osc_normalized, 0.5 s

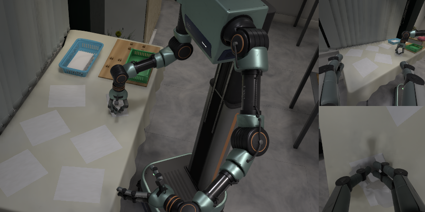R 366 -209 769, -1 0 -100, 93 -38 0, 2, tips 0 -10 145, 12 10 146, -12 9 146. L 491 381 1027, 38 -89 -23, -92 -40 1, 126, tips 0 75 145, 12 -74 147, -12 -74 147. Base. Camera 801 1038 2064, -34 -64 -68, -92 38 11

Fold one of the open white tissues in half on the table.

[-0.037, 0.013, -0.013, 0.000, 0.000, 0.000, 0.73, 0.000, -0.044, -0.001, 0.000, 0.040, -0.001, 0.000, 0.039, -0.003, 0.000, 0.000, 0.000, 0.000, 0.000, 0.000, -1.00, 0.000, 0.000, 0.000, 0.000, 0.000, 0.000, 0.000, 0.000, 0.000, 0.000, 0.000, 0.000]
